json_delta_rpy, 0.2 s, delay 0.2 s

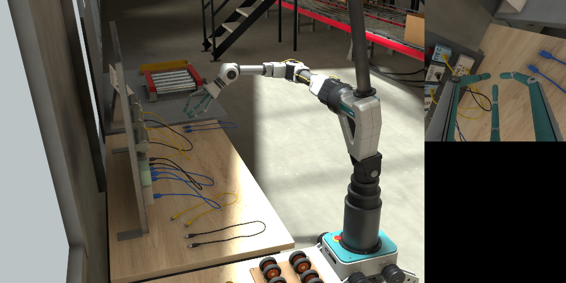R 681 -563 136, 79 1 -61, -61 -1 -79, 26, tips 0 -20 200, 17 10 200, -17 10 200. Base. Camera 1006 1560 986, -18 -88 -43, -97 23 -7

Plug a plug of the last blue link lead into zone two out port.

{"arm": {"position": {"x": -12.6, "y": -19.5, "z": -24.2}, "rotation": {"roll": -0.2, "pitch": 0.8, "yaw": -0.1}}}
